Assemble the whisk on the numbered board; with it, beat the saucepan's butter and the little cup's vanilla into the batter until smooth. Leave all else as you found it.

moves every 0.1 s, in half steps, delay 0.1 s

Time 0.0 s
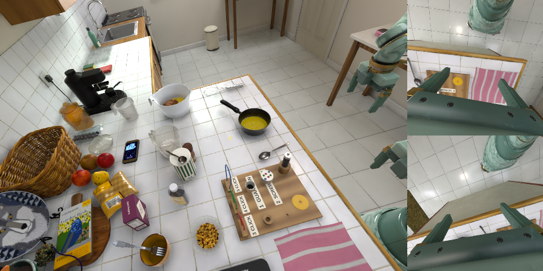C548 R628630385501600500510500400110e685553422 L603630301500600500511500401110e626568233

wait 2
L503500503502498499500
L504500507506496498500e500498500
L508500512509494495500e501496497
R502498499 L512500517513492494500e501498496
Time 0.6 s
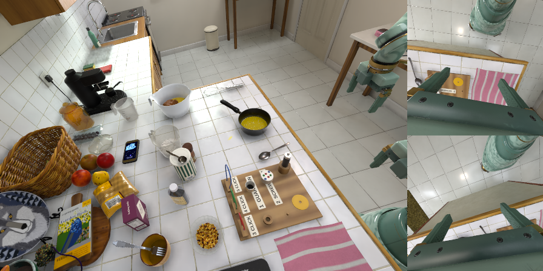C548 R628630385501600500510500400110e685553422 L604630303502600504514503401110e626568233

L515498525518488490500e500500494
L518496530521484489500e501500489
L518494536525480485500e501500489
L522492541528476482500e502498487
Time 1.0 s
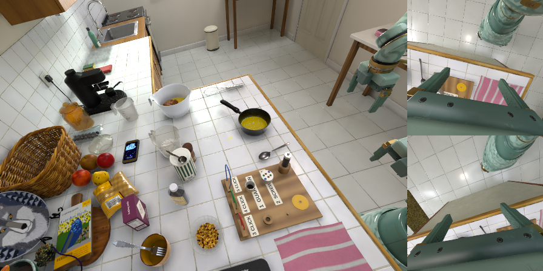C548 R628630385501600500510500400110e685553422 L607629309509598518526516405110e626568231

L522484546531472479500e502496487
L521478550534466476500e502496487
L517470556537460471500e503498482
L511462558539454466500e503498482
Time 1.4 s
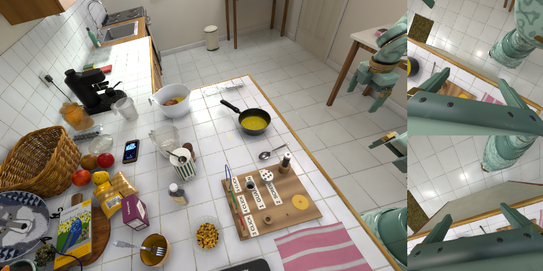C548 R628630385501600500510500400110e685553422 L611625319518588544551530419110e626567229

L503452558540448463500e504496480
L491442556543442458500e503498478
L479436551543436452500e503500478
L462430544544430447500e505496477
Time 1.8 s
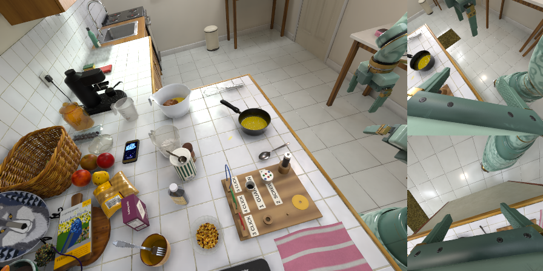C548 R628630385501600500510500400110e685553422 L610614331517565574586527457110e627566225

L441428532544426443500e504500475
L423430517545422439500e504500475
L406440498545416434500e506498475
L392450475545412432500e508494474
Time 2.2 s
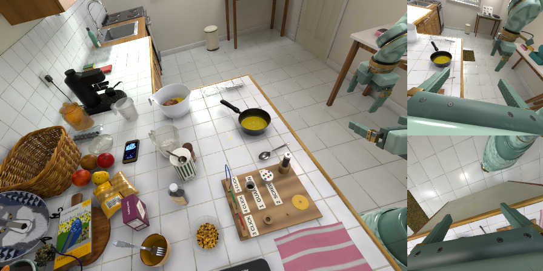C548 R628630385501600500510500400110e685553422 L595600336491537593598488514110e628565220

L382466451544410430500
L377484427542406431500
L382506405540404432500
L393526382539402434500e506502475
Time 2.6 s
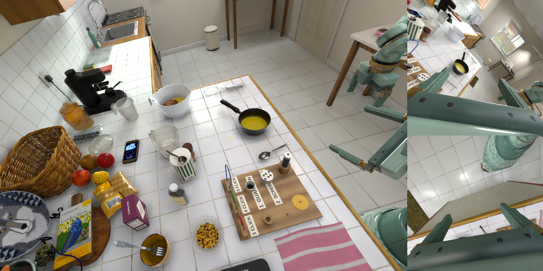C548 R628630385501600500510500400110e685553422 L570596322447526580553436556110e630563215

L409546362535400435500
L431564344532398437500
L457574335527398442500
L487580329524400446500
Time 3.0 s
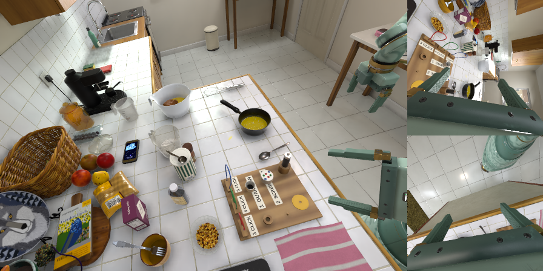C548 R628630385501600500510500400110e685553422 L555609291418544537477415548110e631564210

L512576327526398447500
L531566329535396448500
L543552340546392455500
L552538358553392463500
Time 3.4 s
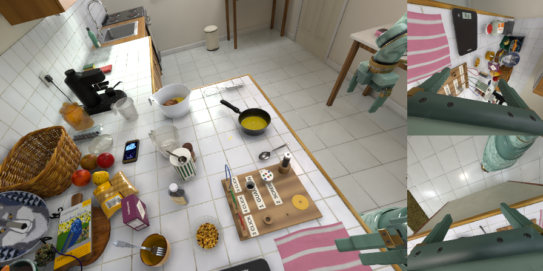C548 R628630385501600500510500400110e685553422 L559623257429570494431429490110e635563202

L555528380555394469500
L557522399552398474500
L558516415550402479500
L561512429546406480500e530496463
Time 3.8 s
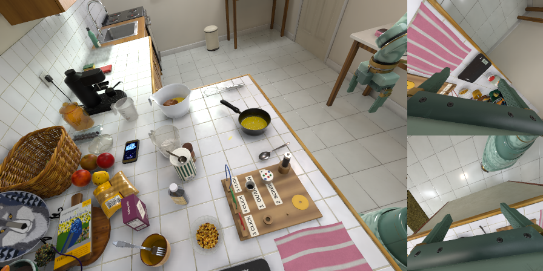C548 R628630385501600500510500400110e685553422 L571628235455587481453459422110e642561193

L561508442540410480500e528500465
L558506453536416482500e526500470
L554504465530424484500e525496475
L550502473526432483500e523500475
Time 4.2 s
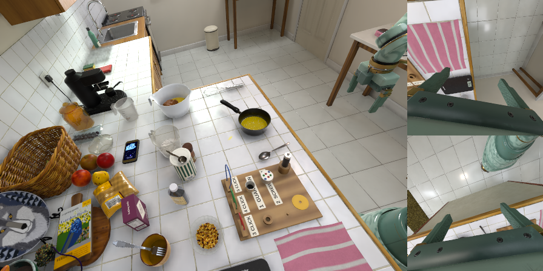C548 R628630385501600500510500400110e685553422 L583629225478596485505486401110e647561186

L546500478524438484500e520502478
L541498484520446485500e519502481
L534496489516454486500e516502484
L529496492513462487500e513502487
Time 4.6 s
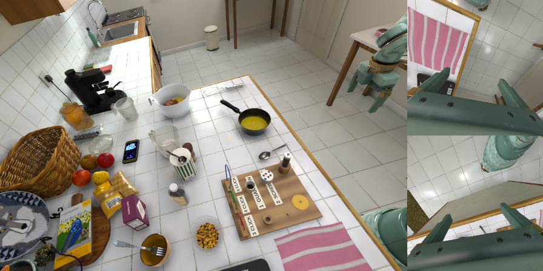C548 R628630385501600500510500400110e685553422 L591629221493600494543498410110e652561182

L523496494511470490500e513502487
L518498496508478493500
L511498496504486494500
L506498498501492497500
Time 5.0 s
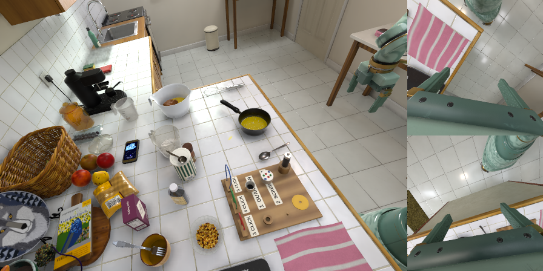C548 R628630385501600500510500400110e685553422 L595629220499600500558500418110e654561180

hold
L500498500500500500500
hold
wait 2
R498504494496502501500 L503500501
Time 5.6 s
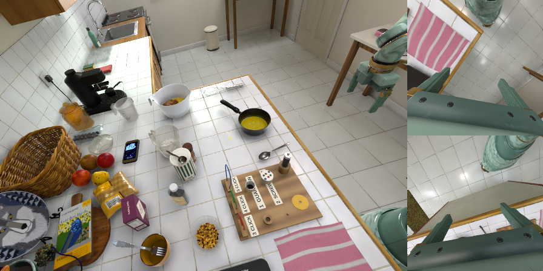C548 R628630385501600500510500400110e685553422 L595629220500600500559500419110e654561180

R492510482486506503500
R487516466474512504500e497532518
R478520453464518506500e497544522
R471522434454524507500e492562528
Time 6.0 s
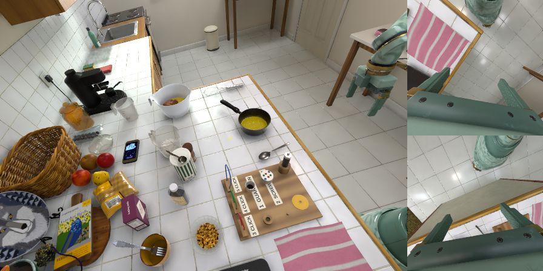C548 R625633378497599484502484401110e684559425 L595629220500600500559500419110e654561180

R463520415442530505500e485582532
R454512399433534501500
R447504387423538498500 L500500500
R443492374419542491500
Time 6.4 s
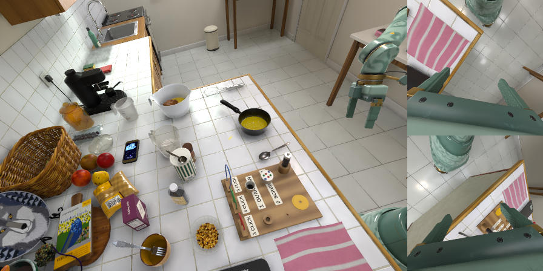C548 R615636358487581443480442421110e680578431 L595629220500600500559500419110e654561180

R438478367414542482500
R437466363413540472500e432620493
R441458362414538463500e422614475
R445454360418532456500e411602460
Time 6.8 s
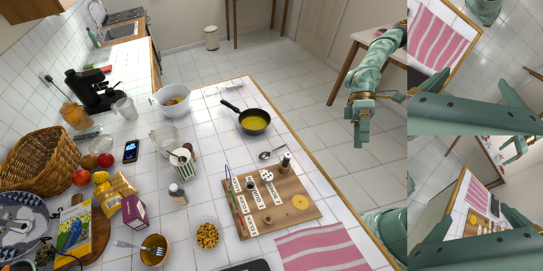C548 R602630330476539411451416477110e666602430 L595629220500600500559500419110e654561180

R452460362424528450500e409592448
R461464363433522444500e404578433
R472472366442516441500e405562424
R484484370453512442500
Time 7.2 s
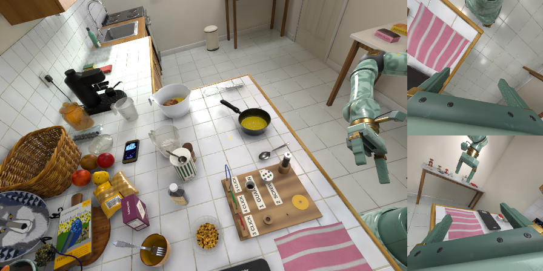C548 R594623305470507405425437519110e651615421 L595629220500600500559500419110e654561180

R497494377465510444500
R508502386473506450500
R514508398481504456500e435510418
R519512411487502462500e444498426
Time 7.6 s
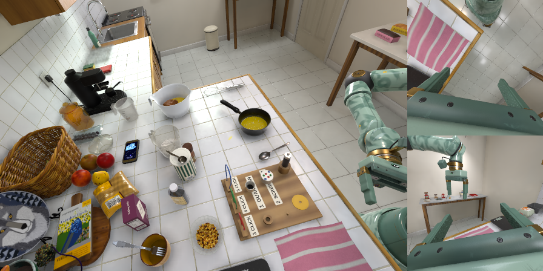C548 R594623278464496407409481536110e630624399 L595629220500600500559500419110e654561180

R520512428494502468500e454492437
R520514445496502476500e466494450
R516510461499502484500
R509506478499500492500
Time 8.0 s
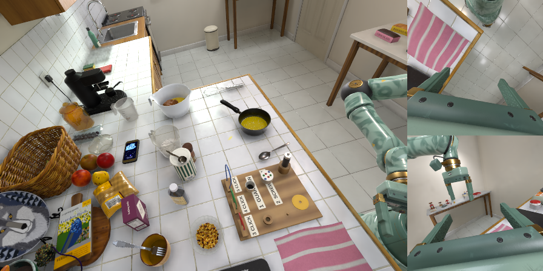C548 R597626266463499407407499537110e622623388 L595629220500600500559500419110e654561180

R506502492
hold
hold
hold
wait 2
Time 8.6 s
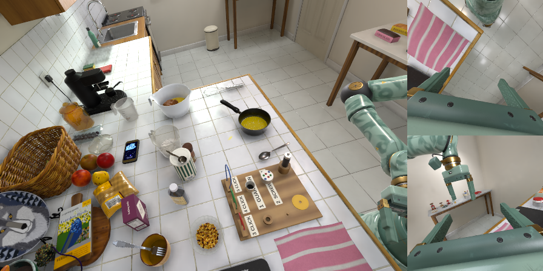C548 R598626264463500407407500537110e622623387 L595629220500600500559500419110e654561180

B501496501
B503489502
B505479503
B507470504
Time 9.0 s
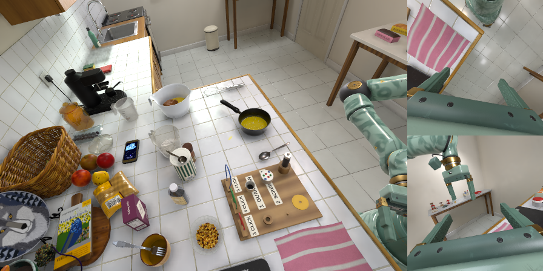C548 R596626267463500407407500537110e620623391 L594629223500600500559500420110e653561184

B509462505
B511455506
B513448507
B514442509
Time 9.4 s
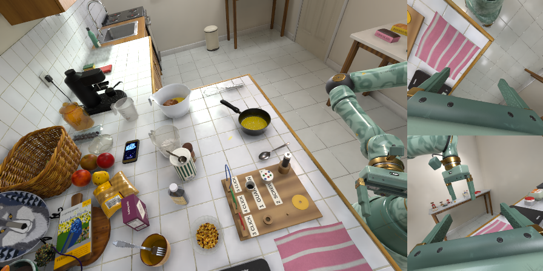C548 R591626284465500406406500535110e612623407 L589629239500600500561500421110e648561201

B515437509
B516433509
B517431510
B517430510
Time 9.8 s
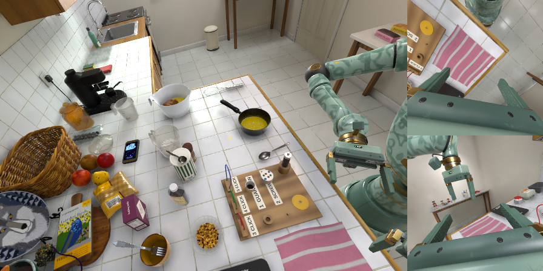C548 R581626307468500405405500532110e599623431 L581629263500600500563500422110e641561226

R500500500 B517430510
B517432510
B517434510
B515438509
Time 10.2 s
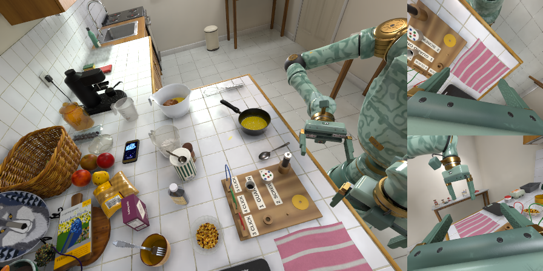C548 R571626332470500404404500530110e585623456 L572629287500600500565500424110e633561252

B514442508
B512449507
B511455506
B509463505
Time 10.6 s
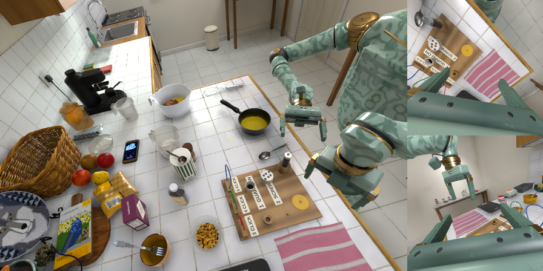C548 R562626351472500404404500528110e574623475 L564629306500600500567500426110e626561272

B507471504
B505480503
B503489502
hold
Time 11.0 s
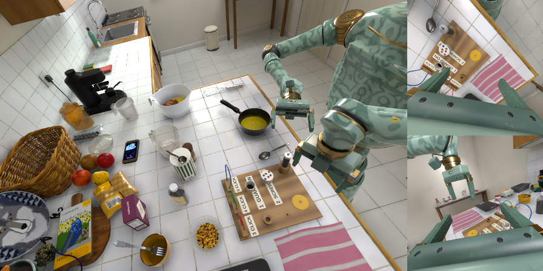C548 R558626358473499404404500527110e569623483 L561629314500600500567500426110e623561280

hold
hold
hold
hold
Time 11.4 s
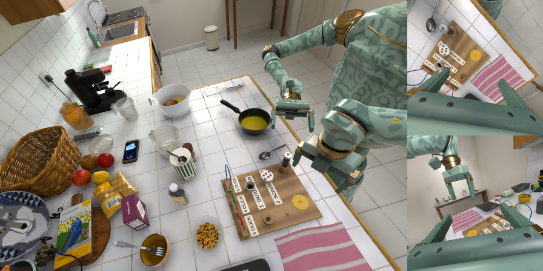C548 R558626358473500404404500527110e569623482 L561629313500600500567500426110e623561280

R500504500 L500504500
R500520500e498524501 L500520500e496532493
R500536500e496544499 L500538500e493558485
R498548501e494554500 L500548500e492568484
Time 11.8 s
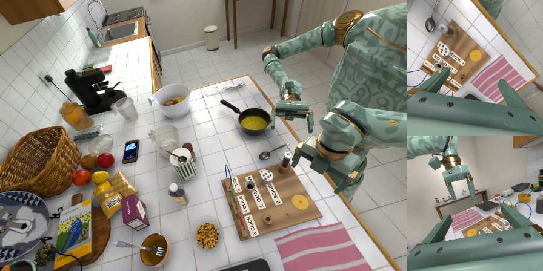C548 R558631358473500404404500527110e569628483 L561633313500600500567500426110e622567278

R497542499e494550500 L500542500e496558487
R503532501e491542499 L503532501e496550489
Re494524500 Le499532492
L503500501
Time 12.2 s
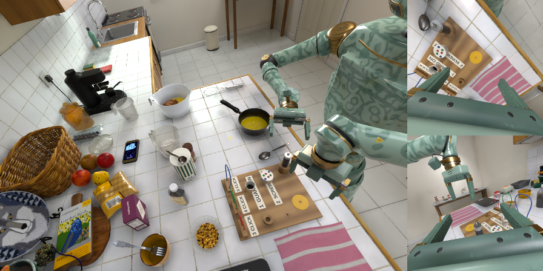C548 R558638358473500404404500527110e567636483 L561640313500600500567500426110e622578276

hold
hold
hold
R502516499500502500476 L500516500500500500482
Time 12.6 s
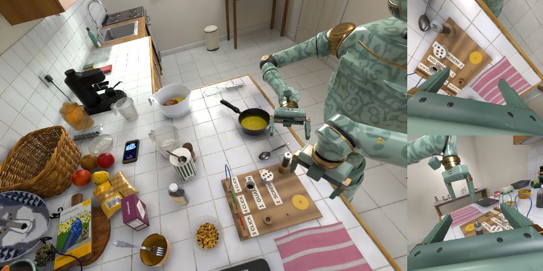C548 R558637358473500404404500527110e567636483 L561640313500600500567500426110e622577276

R504532499500504500460 L502532499500500500465
R506558500500506500467 L504558501
R507580502502508499485 L504578501500500500495
R507592502502510499500 L504590501
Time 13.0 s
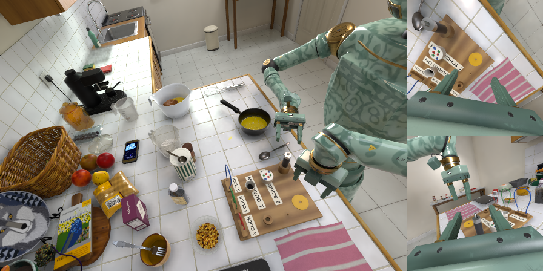C548 R559649358470500405405500530055e573646482 L561651313500600500567500426070e620583275

R509590501500510500500 L504586501
R508570499500508500500 L504566501
R504546501 L504544501
R503522501 L503520501
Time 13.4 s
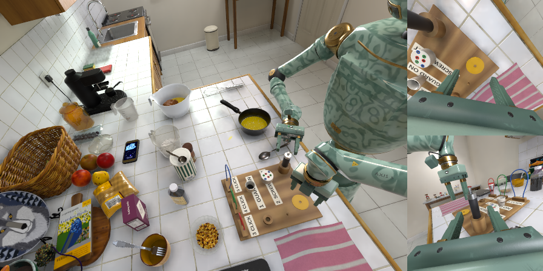C548 R560663357465500406406500535055e582658481 L562665313500600500568500426070e618590274

L502508499
hold
hold
hold
hold
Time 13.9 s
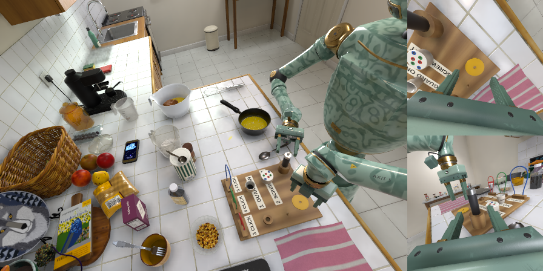C548 R560664358465500406406500535055e582658481 L562666313500600500568500426070e618590274

hold
L501496502
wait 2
L502500499
hold
R499498498
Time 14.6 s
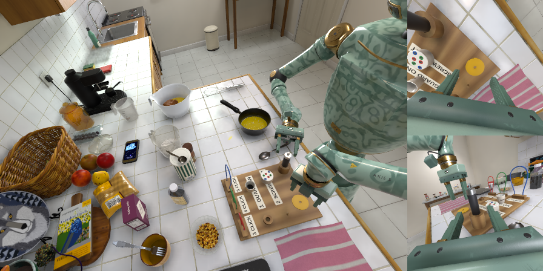C548 R560664358465500406406500535055e582658481 L562666313500600500568500426070e618590274

R497498491 L501506502502500499500
R496498480 L501516502
R490498463 L501530502
R486498452502502499500 L503540501
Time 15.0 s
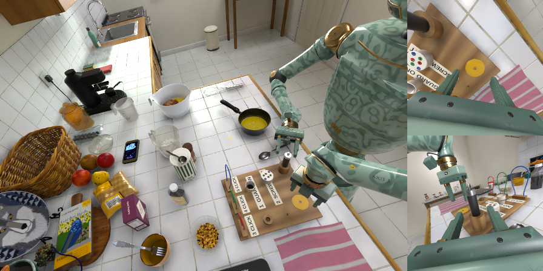C548 R559664355465500406406500535055e581659477 L562668313500600501568500426070e618592274

R485498448 L503542501
R484498453 L503538501
R488500464 L501528502
R492500477 L501518502
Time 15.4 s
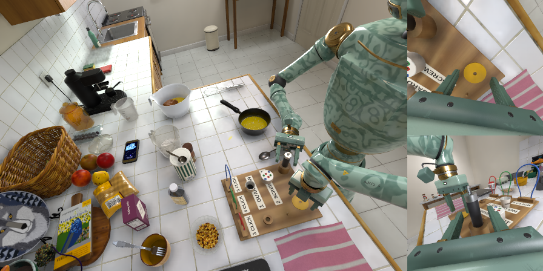C548 R556664344464501407407500536055e578658467 L562677314501600500568500426070e616596274

R496498489 L500508500
hold
hold
hold
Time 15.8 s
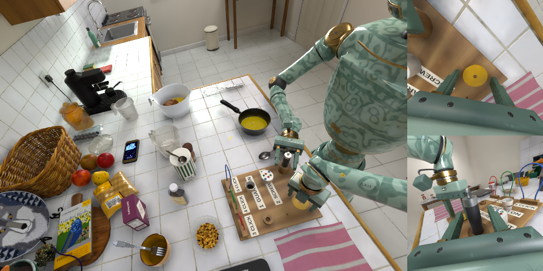C548 R555664342464501407407500536055e577658465 L562679314500600500568500426070e616597274

R501500502499500498460
R503500501499500498460
R503500501500500500460
R502500499498500501477
hold
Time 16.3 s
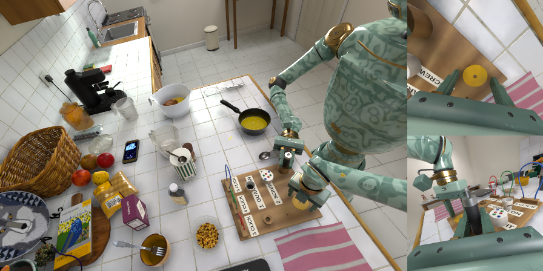C548 R555664342464501407407500536023e578659465 L562679314500600500568500426070e616597274

R500500500500500500500
hold
hold
hold
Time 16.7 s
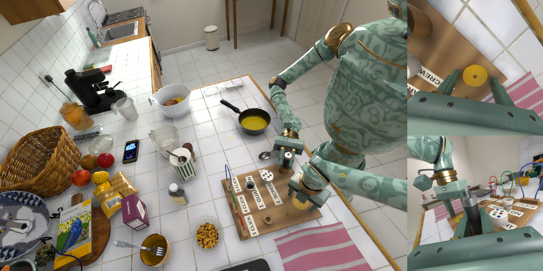C548 R555664342464501407407500536023e578659465 L562679314500600500568500426070e616597274

L501502502
L500506500
L500508500
L500508500
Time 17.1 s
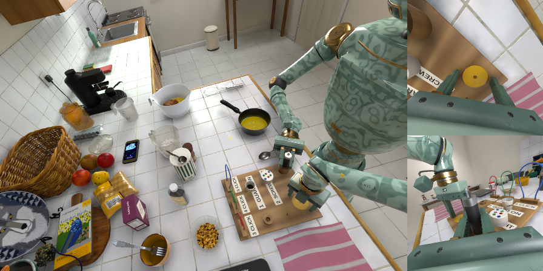C548 R555664342464501407407500536023e578659465 L562680314500600501568500426070e616598274

L500508500
L500500500
hold
hold
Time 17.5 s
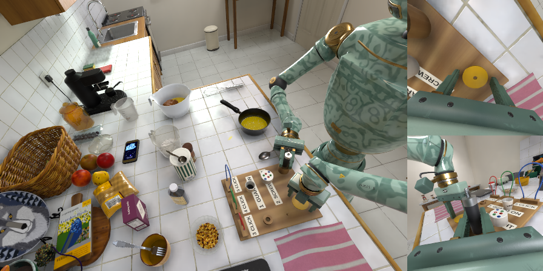C548 R555664342464501407407500536023e578659465 L562680314500600501568500426070e616598274

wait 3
L502498499
hold
hold
L500498500
hold
hold
L500498500500500500481
hold
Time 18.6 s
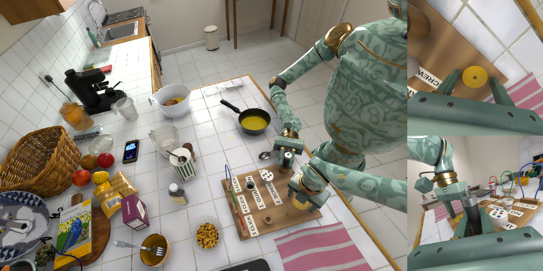C548 R555664342464501407407501536023e578659465 L562680314500600500568500426070e616598274

hold
hold
hold
hold
L501490502
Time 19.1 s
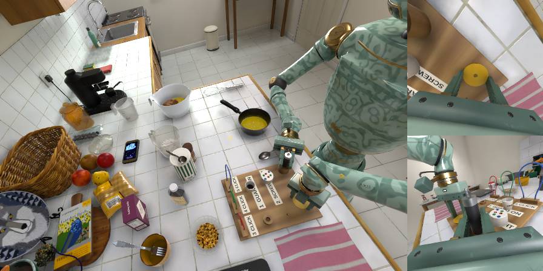C548 R555664342464501407407500536023e578659465 L562680314500600500568500426052e616598274

L501478504
L497458509500496500500
L492442520500490500500
L482424534500484500500
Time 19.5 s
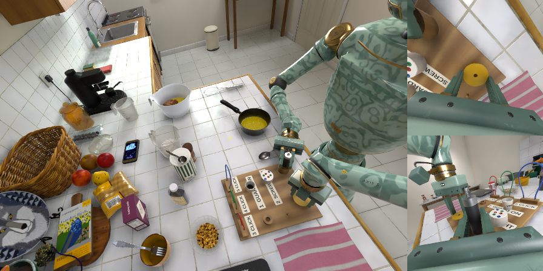C548 R555664342464501407407500536023e578659465 L561672316500600500570500428052e616593275

L477414546500478500500
L472410556500474500500
L472412562500472500500
L471422565500474500500
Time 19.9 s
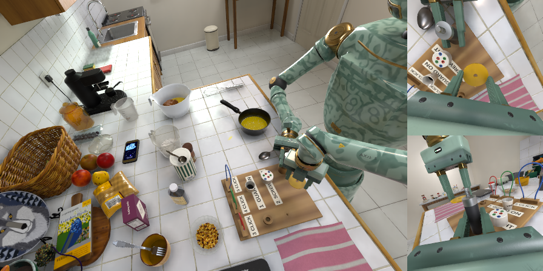C548 R555664342464500407407500536023e578659465 L556654327500600500581500442052e610582283

L473436564500478500500
L480456553500482500500
L487474536500488500500
L495488516
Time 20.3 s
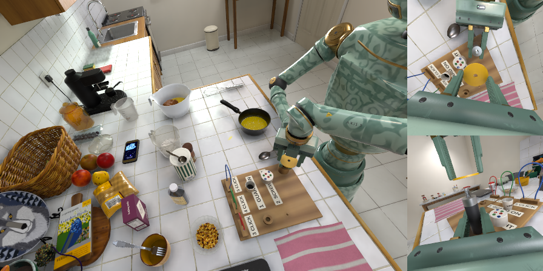C548 R555664342464500407407501536023e578659465 L552644338500600500589500453052e605574292

hold
hold
hold
hold
L504500507
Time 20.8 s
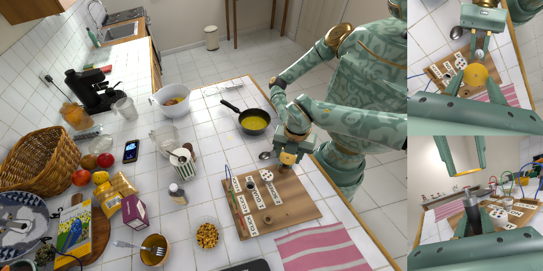C548 R555664342464500407407500536023e578659465 L552643338500600500589500454052e605574292

L510502516
L516506528
L519508538
L518512536
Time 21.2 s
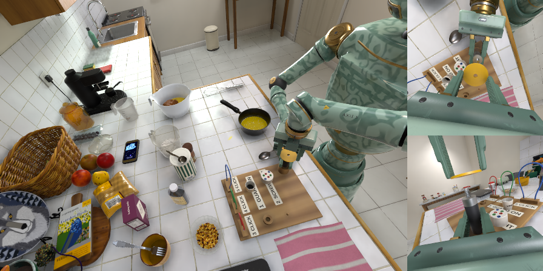C548 R555664342464500407407500536023e578659465 L554645343500600500589500454052e604573294

L515514527
L509514514
L504508505
L501504502
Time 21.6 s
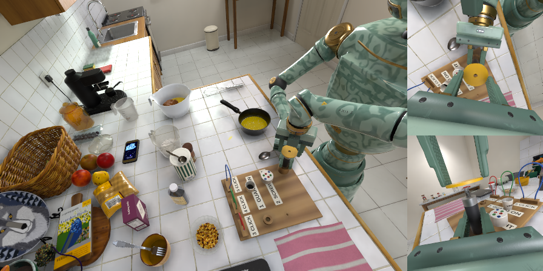C548 R555664342464501407407500536023e578659465 L556647347500600500589500454052e603573296

hold
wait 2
L502502499
L502506499
L501510502
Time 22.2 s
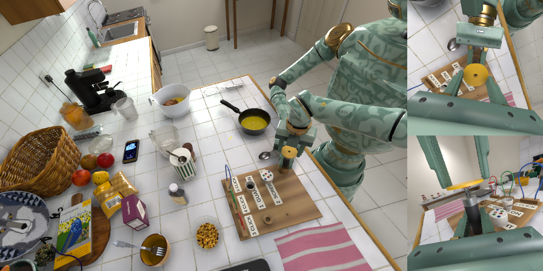C548 R555664342464501407407500536023e578659465 L556648347500600500589500454052e602574295

L501510502
L500510500
L502508499
L500510500
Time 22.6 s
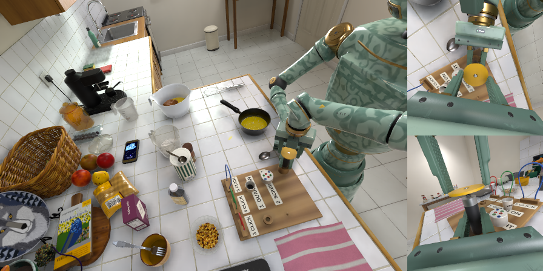C548 R555664342464501407407500536023e578659465 L556650347500600500589500454052e602575295

L500510500
L500510500
L503510501
L503510501
